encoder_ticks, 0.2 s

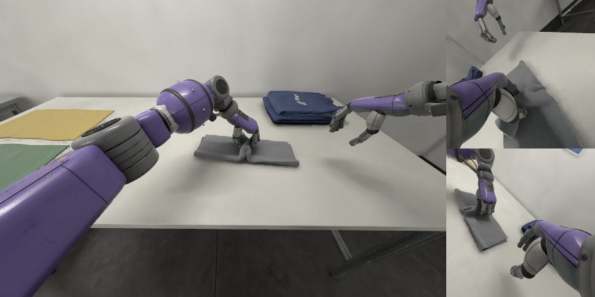R joints 148 80 -104 103 97 -52 -2, 555 -341 930, 13 6 -99, 90 42 14, 44, tips 15 17 124, 21 76 125, 4 76 126, -13 76 122. L joints 116 2 -71 40 102 -74 -64, 633 -79 823, 5 -2 -100, 11 99 -1, 10, tips 16 -38 122, 20 -63 125, 4 -63 125, -13 -60 122. Torso joints 278. Base. Head 0 40. Camera 209 0 1169, 76 0 -64, 0 -100 0
3728,2961,870,3225,3152,1456,2025,44,15,17,124,21,76,125,4,76,126,-13,76,122,3371,2065,1242,2502,3204,1202,1314,10,16,-38,122,20,-63,125,4,-63,125,-13,-60,122,278,0,0,2048,2048,2505

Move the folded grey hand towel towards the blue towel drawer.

3728,2961,870,3225,3152,1456,2024,44,15,18,124,21,76,125,4,76,125,-13,76,122,3388,2071,1250,2517,3202,1190,1338,0,17,-52,116,20,-52,121,4,-58,123,-12,-59,122,278,0,0,2048,2047,2505
